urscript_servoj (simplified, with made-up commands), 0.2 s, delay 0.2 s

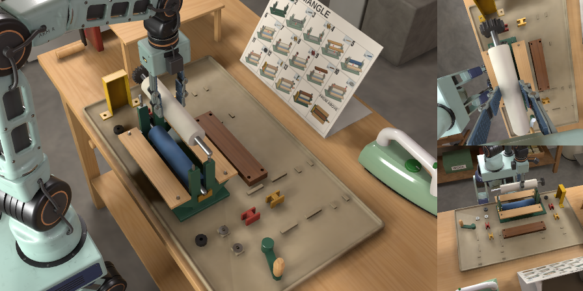R joints -27 0 -12 112 1 68 -75, 392 97 265, 0 1 -100, 100 0 0, 47. Torso joints 369. Base. Camera -9 -695 1112, 37 55 -75, 83 -56 0
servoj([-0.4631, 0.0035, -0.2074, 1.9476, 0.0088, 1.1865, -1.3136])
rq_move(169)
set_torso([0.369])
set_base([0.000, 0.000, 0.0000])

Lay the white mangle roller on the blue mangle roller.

servoj([-0.4636, 0.0087, -0.2048, 1.9579, 0.0069, 1.1738, -1.3107])
rq_move(186)
